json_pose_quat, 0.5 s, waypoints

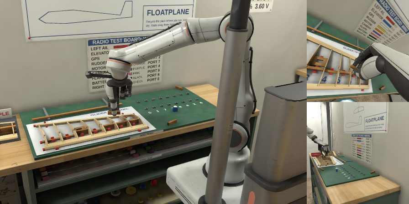R 487 273 100, 2 -2 -100, 94 -34 2, 6, tips 21 52 177, 34 79 178, 9 79 178, -14 59 84, -31 58 76. Camera -654 720 669, 80 -45 -40, -47 -88 4
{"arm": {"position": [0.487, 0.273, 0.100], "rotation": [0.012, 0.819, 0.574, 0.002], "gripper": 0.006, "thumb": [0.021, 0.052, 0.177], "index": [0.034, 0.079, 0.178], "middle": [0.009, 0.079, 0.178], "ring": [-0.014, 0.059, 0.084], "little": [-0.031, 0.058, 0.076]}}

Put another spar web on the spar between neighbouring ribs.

{"arm": {"position": [0.481, 0.344, 0.091], "rotation": [0.007, 0.717, 0.697, 0.004], "gripper": 0.000, "thumb": [0.022, 0.059, 0.175], "index": [0.033, 0.075, 0.177], "middle": [0.008, 0.075, 0.176], "ring": [-0.015, 0.059, 0.084]}}
